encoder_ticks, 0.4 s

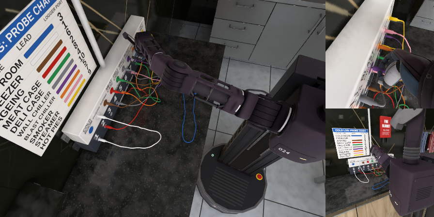R joints 141 72 65 58 -107 -53 56, -52 -774 160, 44 -44 -78, -89 -9 -45, 0, tips 10 30 90, 15 48 92, 6 38 52, -9 36 47, -19 35 43. Torso joints 737. Base. Camera 498 -293 903, -43 -25 -87, -45 89 -3
3650,2865,2791,2704,832,1450,2681,0,10,30,90,15,48,92,6,38,52,-9,36,47,-19,35,43,737,0,0,2048

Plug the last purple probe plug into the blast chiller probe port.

3640,2894,2780,2633,822,1428,2737,0,17,51,77,20,29,78,6,38,52,-9,36,47,-18,35,43,737,0,0,2048
